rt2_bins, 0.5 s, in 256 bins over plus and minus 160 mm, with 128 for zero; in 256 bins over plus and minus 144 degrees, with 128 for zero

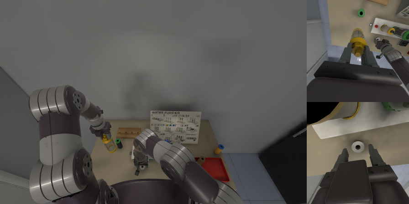R 328 89 39, -1 0 -100, 0 -100 0, 64. L 391 295 350, -1 -1 -100, 1 -100 1, 37. Base. Camera 24 3 1012, 71 0 -70, 1 -100 0

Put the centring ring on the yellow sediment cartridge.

0 128 128 112 128 128 128 81 128 128 128 128 128 128 182 128 128 128
